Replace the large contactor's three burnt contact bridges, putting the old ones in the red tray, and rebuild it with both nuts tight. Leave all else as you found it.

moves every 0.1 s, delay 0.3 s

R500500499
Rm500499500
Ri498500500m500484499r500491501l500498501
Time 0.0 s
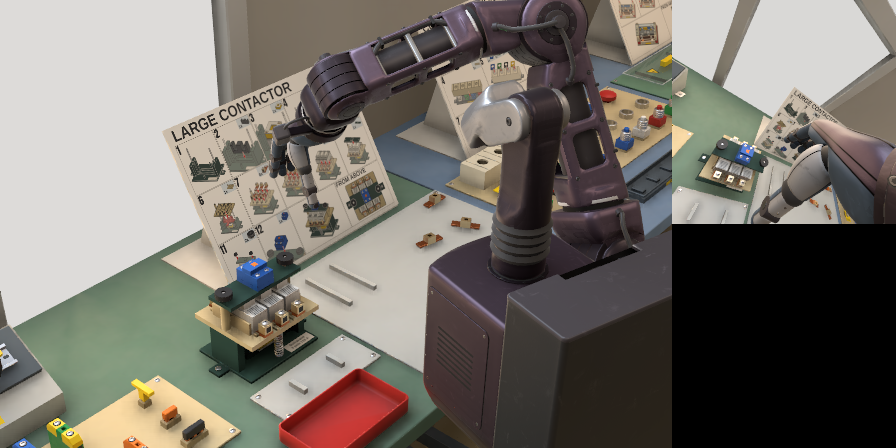C531 R488662551500600500449500586081t513490603i518589604m503590605r489590602l476588586e565607549

Ri496500500m500463488r500464495l502480506
Ri496500500m501453468r502446473l505455497
Ri497500500m502464463r502457456l506448473
Rm501484473r502480463l503468461
Rl502489470
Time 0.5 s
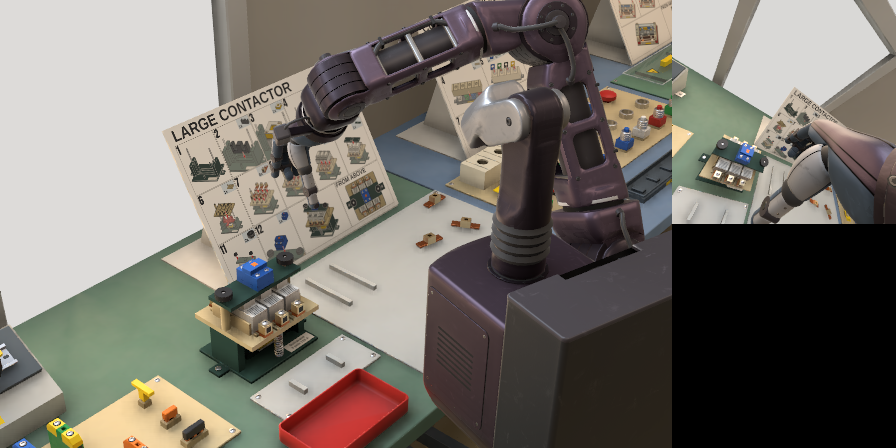C531 R488662551500600500449500586069t513490603i514589604m504552593r489553596l478566591e565607549

Rm500499495l500500486
Rm500500496r500500496l501500495
Rr500501497l500501497 B499498505
Rr500501497 B495492519
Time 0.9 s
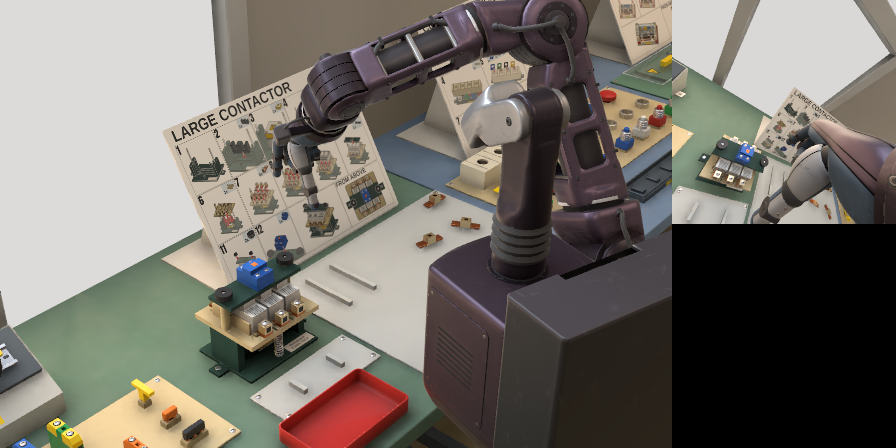C531 R488662551500600500449500586061t513489603i513589604m505536566r491533559l482532553e565607549

B490484538
Rr500500499 B486478554
B484474563
B483472566
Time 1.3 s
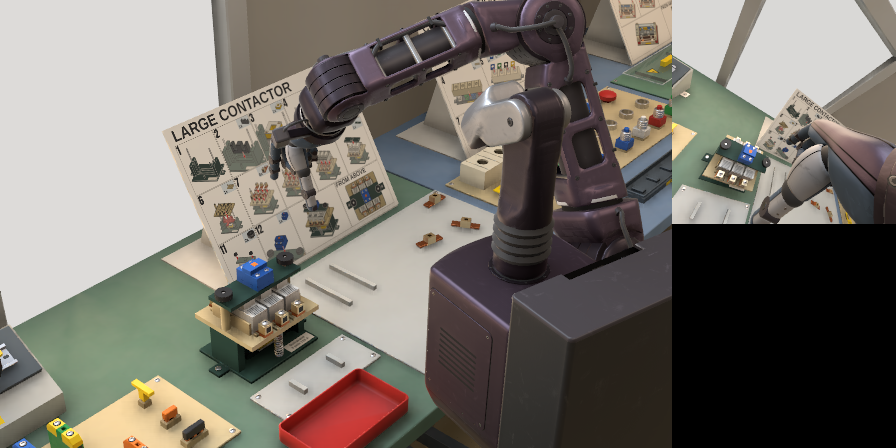C531 R487663548500600500444500583061t513489603i513589604m505537563r491534556l482533550e565607549

B484474561
B487479552
B492486534
B496493516
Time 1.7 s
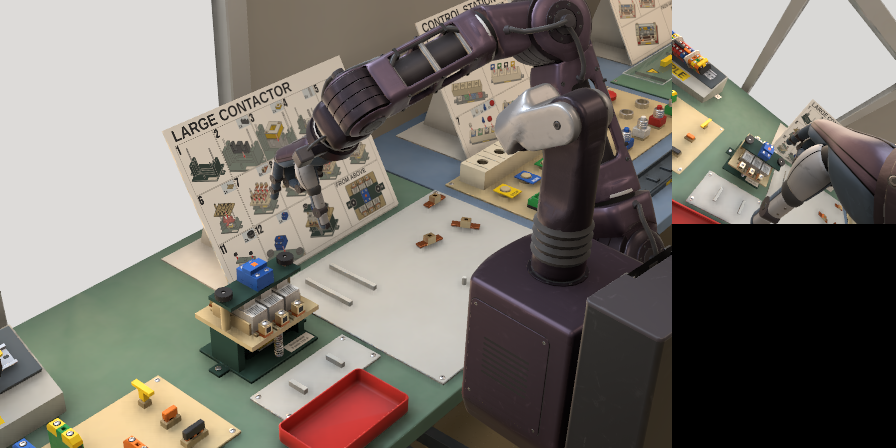C531 R490662534500600500430500572061t513489603i513589604m505537563r492534556l482533550e566607550

hold
hold
hold
R500500500
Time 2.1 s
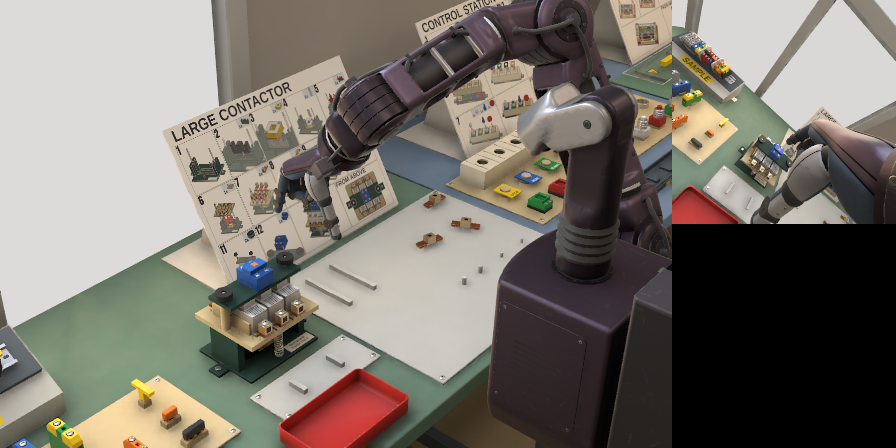C531 R492662529500600500426500567061t513489603i513589604m505537563r492534556l482533550e566607550

hold
hold
hold
R498505507500504500500t500505501i500495501
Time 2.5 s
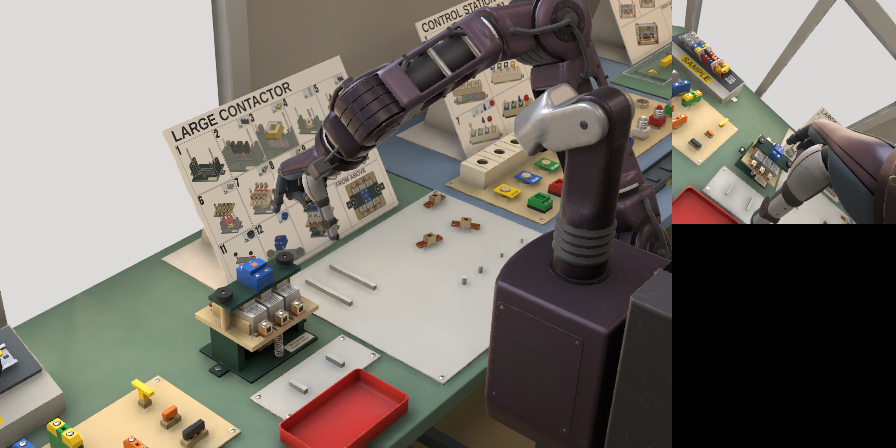C531 R491663530500600500426500567061t513489603i513589604m505537563r492534556l482533550e566607550

R496512516500508500500t500512501i500489501
R494523530500515500500t500513501i500485501
R491532541500520500500t500512500i500487500
R489538550501525500500t500512500i500488500
R488540554501527500500t500506500i500495500e476515506
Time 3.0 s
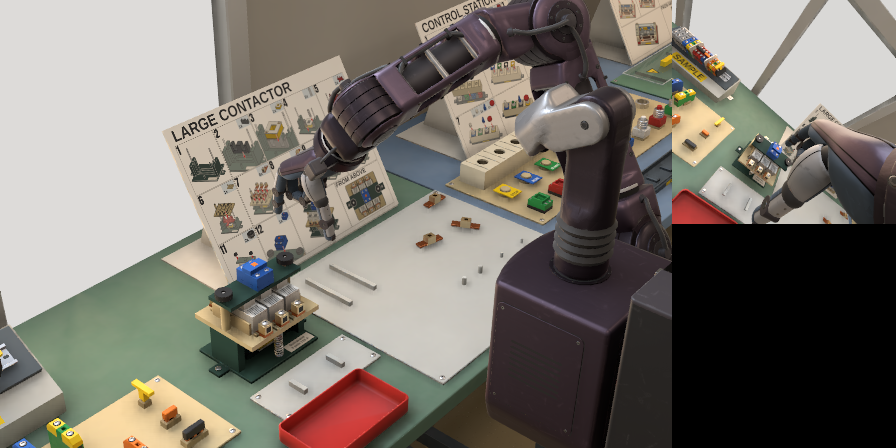C531 R490666534500600499431500572049t513497605i513580605m505537563r492534556l482533550e564608551

R489541555501527500500t500505500i500495500e474519507
R489541554500527500500t500503500e472523510
R489541551500525500500t500503500e472530517
R490538545501522500500t500504500i500495500e474534521
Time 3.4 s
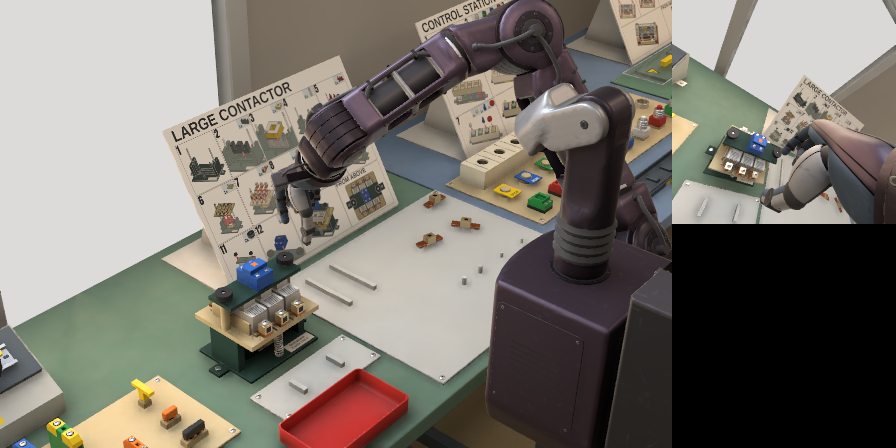C531 R486681554500600500460500592031t513509605i513568605m505537563r492534556l482533550e555614555

R493532532501516500500t501515498i501484497m501500498r500500498l501500498
R497524519501511500500t500501500i500501500m501500500r500499500l501500500
R499512507
Ri499509501m500500501r500500501l500500501
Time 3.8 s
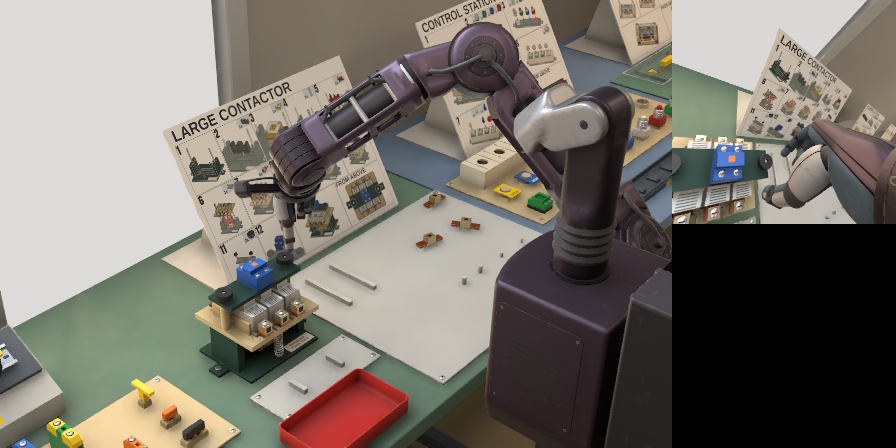C531 R483695572500600499488501599026t513512605i513565605m505537563r492534556l482533550e547624560

hold
hold
hold
hold
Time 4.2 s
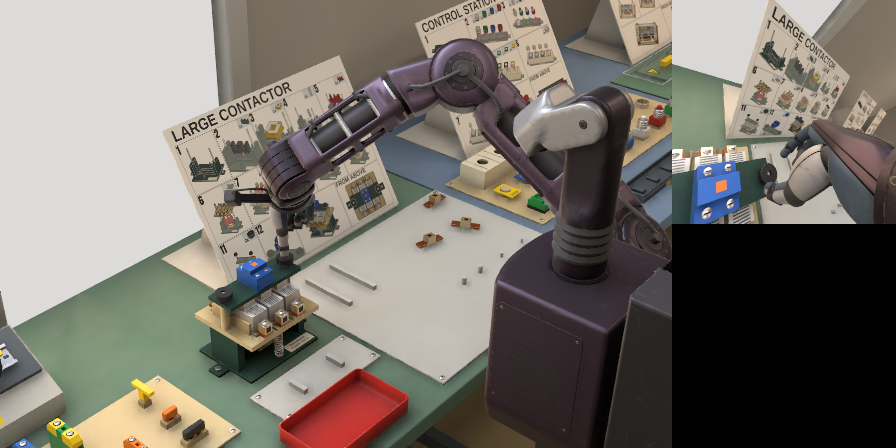C531 R482702578501600500498500600024t513514605i513565605m506537562r492533556l482533550e544629563

hold
R500499498
hold
R500499498
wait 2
R501506498500500501500
R501512498t500507500i500494500
R500515499t500513500i500488500e496509506
R500514499
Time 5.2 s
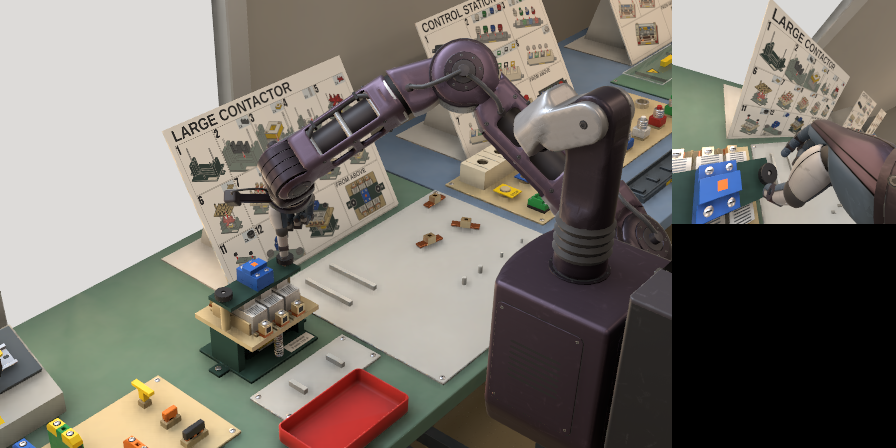C531 R482701577500600500498500600025t513514605i513565605m505537562r492534556l482533550e544629562

R500509499t500503500i500498500
Rt500506498i501494498m500500499r500500498l500500499
Rt501508497i502492497m500500497l500500498
Rt501511497i502488497r500500497
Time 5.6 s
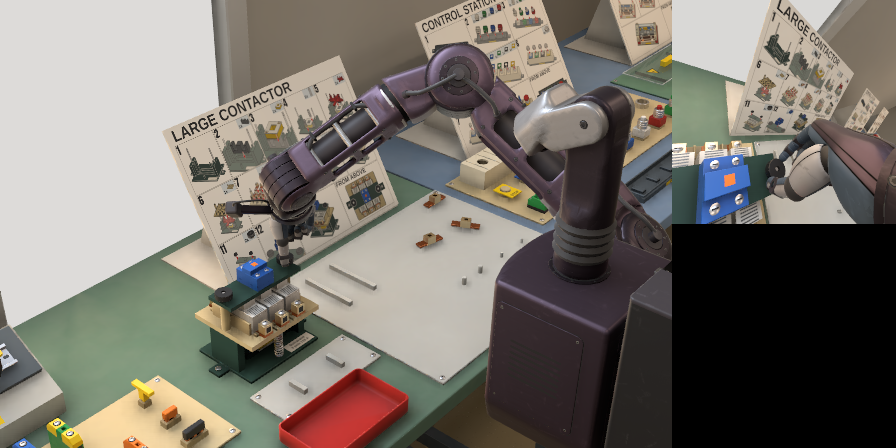C531 R482707577500600500498500600012t513522605i512558606m506537562r492534556l482533550e542632564

Rt501511497i502488497m500500497l501500498
Rt501512497i502487497m500500497r500500498l501500498
Rt501513496i502486496r500500498
Rt501515496i502485496m500500497r500500498l500500498
Rt501513496i501486496r500500498
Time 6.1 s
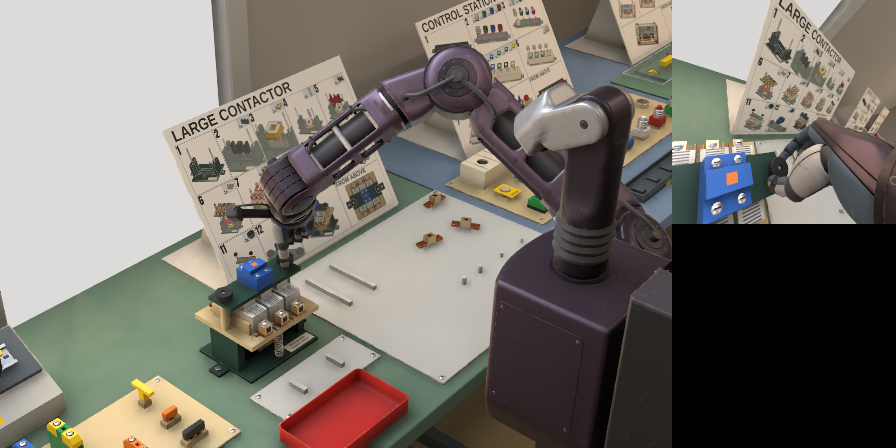C531 R482708577500600500498500600011t513523604i513557605m506537559r492534553l482533548e542632564

Rt500508498i500491498m500500497r500500498l500500498
Rt500506499i500493499r500501498l500501498
R501500499500487500500t501510497i502489497m500501498
R501500499500465500500t501513497i502486497r500501499e525506535
R501500499500447500500t501514496i502485496r500501499l500501499e539517556
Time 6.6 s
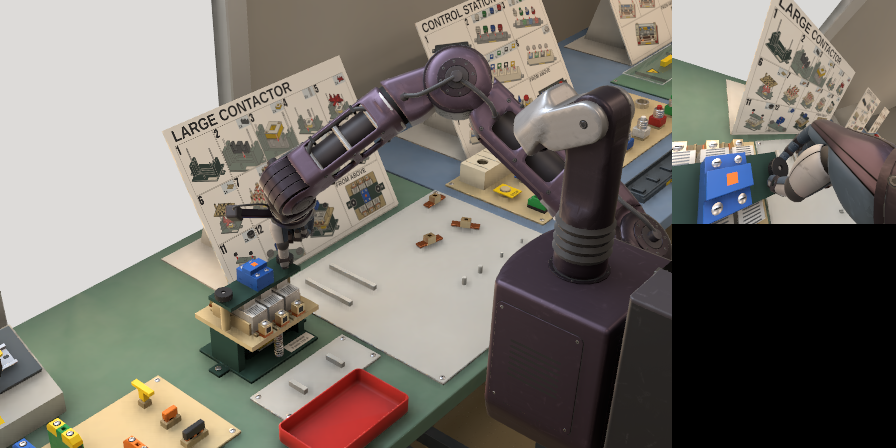C531 R482707577500600500498500600011t513523604i512557605m506537554r492534549l482533544e542632564

R501500500499441500500i502484495
R500500500500439500500t500516495i503481494r500501499
R500499499500439500500t500519494i504480493
R500499499500443501500t500522492i504477492e532518527
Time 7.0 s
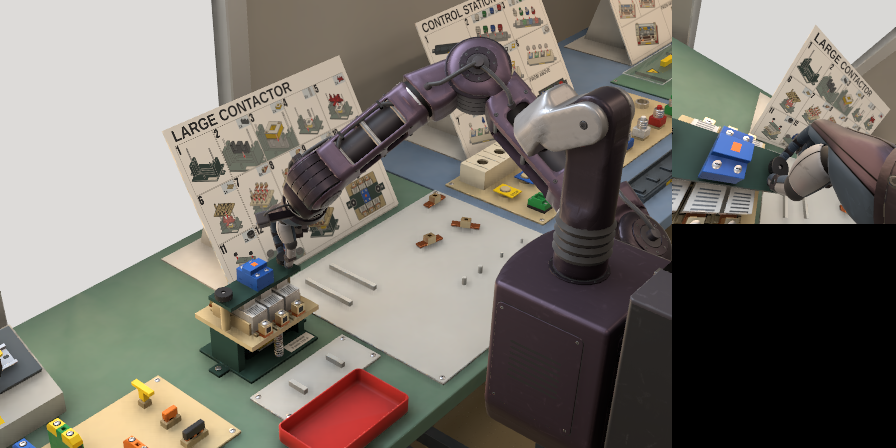C531 R482708577500600500450500587011t514524604i512557605m506538553r492535548l482535543e550634575

R500499499500449501500t500524490i504474489r499501499
R500500499500454501500t501526489i504473488e513522516
R499499499500456500500t501527489i504472488
R499499499500454500500t504527489
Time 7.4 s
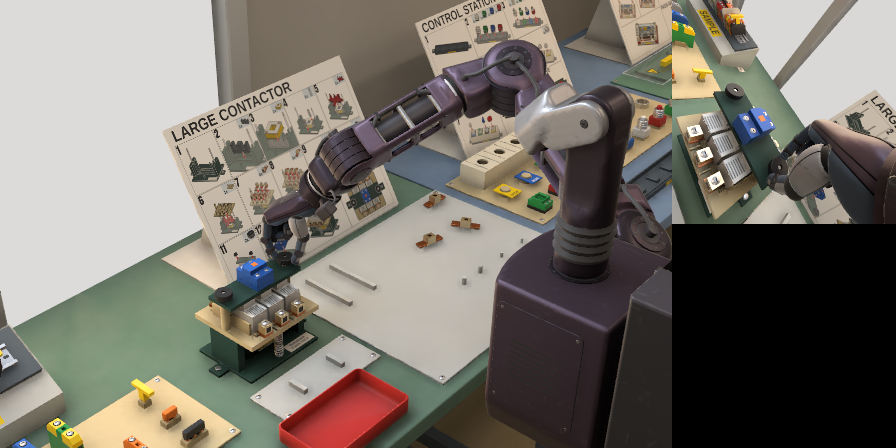C531 R482707577500600500401500516010t514525604i514556605m506538553r492536547l482535543e567643591

R499500500501452500500t504527488i503473488m500500499
R500500500501447501500
R500499499500452501500t500520493i503481493e473525494
R500499498500489500500t498505499i501494499m500500501
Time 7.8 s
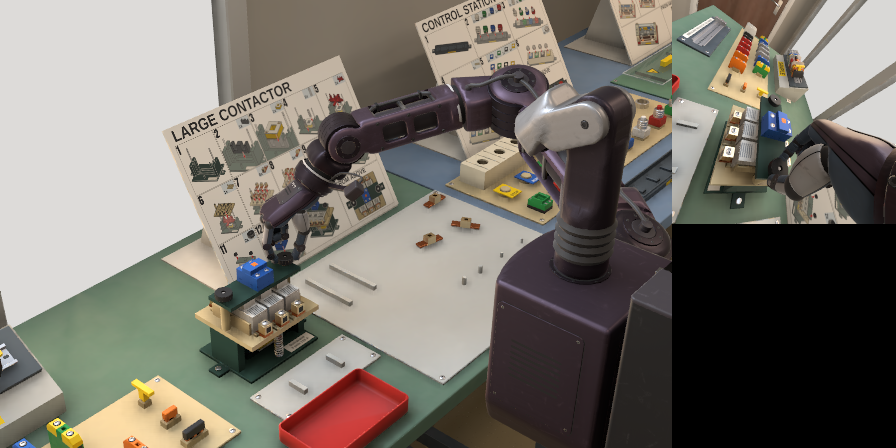C531 R482707578500600500410500456010t515524604i513555605m506538553r491536547l482535543e567657597

R500499498501531499500t498498500i500501500m500500501
R501499498501550500500t497497500i500503500e523466502
R500500498500549500500t498494500i500505500e514454492
R499500499499546500500t499497500i500501500
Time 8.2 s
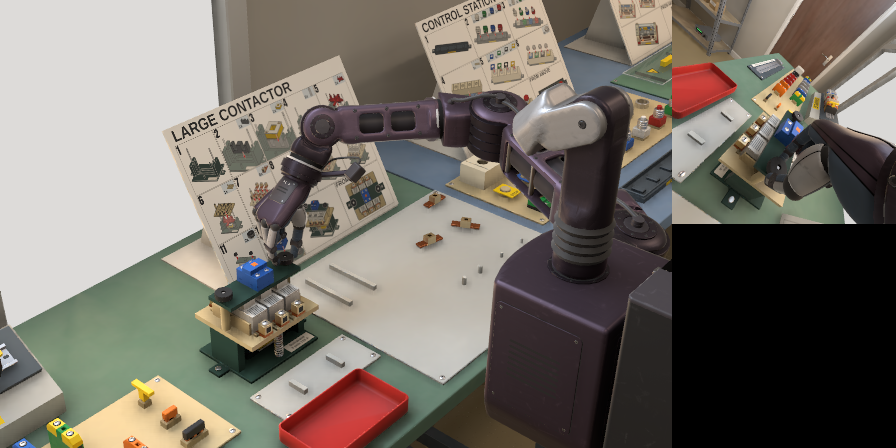C531 R482707578500600500420500440012t516523605i513556605m506538553r491536547l482535543e565661597

R500500498500545500500t500497500i500501500m500500501r500499501l500500501
R501499498500544500500t500499500i500499500m500499504r500500503l500500502e491467479
R500499498500548500500t499500500m500499506r500499503l500499503e485484484
R499500499500555500500m500499506r501498504l501498505
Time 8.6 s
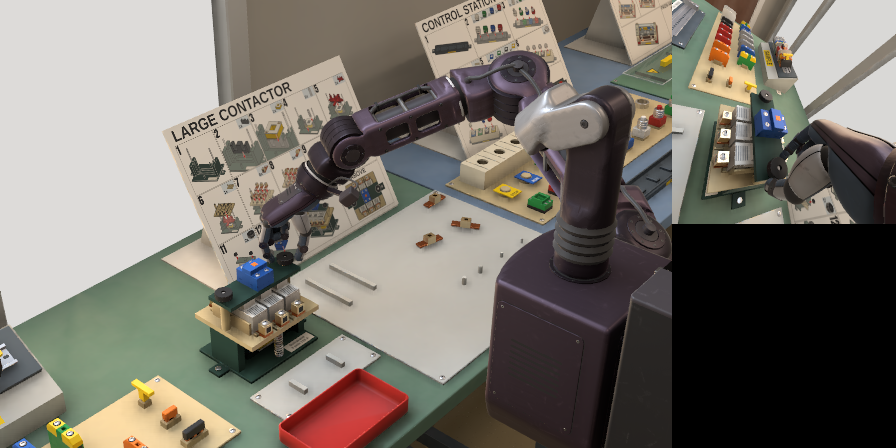C531 R482708578500600500400500501018t514519605i512560605m506538553r491536547l482535543e567642591

R498499499500560501500m500500505r500499505
R498499498501561501500t500503500i500498500r500499505l501499504
R499499498500562500500t500505500i500495500e461504472
R501500498500560499500t500505500e460501464
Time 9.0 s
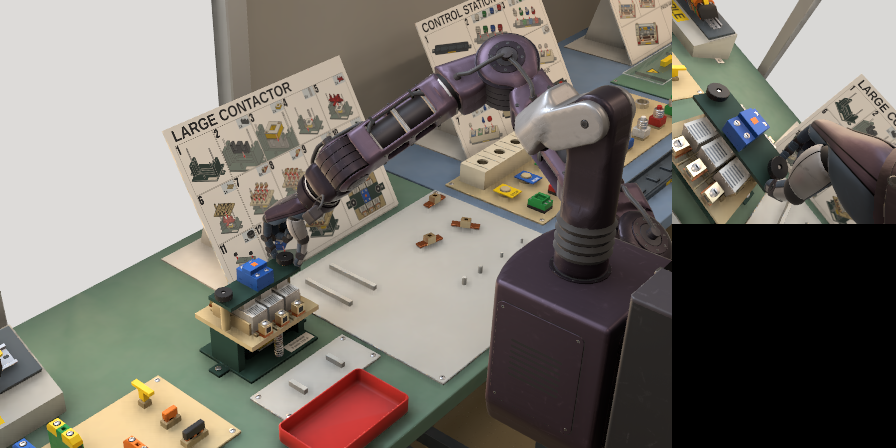C531 R482708578500600499425500566017t513518605i513559605m506536560r492534552l482533548e558636583

R501500498500528500500t500500499i500495500e480493475
R500499498501483500500t501507498i501493498
R501500499500451500500t502518495i503483494m500500498r500500498l500500498e533503533
R502499499499441500500t502522493i504478491m500500497
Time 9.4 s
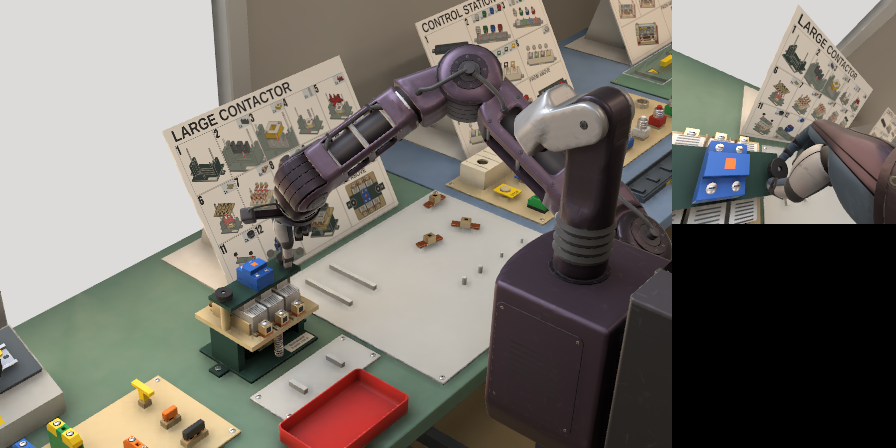C531 R482708578499600500486500599013t512521605i512556606m506537562r491534555l482533550e545635571

R501499499500439500500t501524492i504477491r500500497l501500498
R501499498500439500500t500526490i504474489m500500497l501500498
R501499499500444500500t500527489i505473488r500500498e529518525
R500499500500451501500t499526489m500500497r500500498l500500498
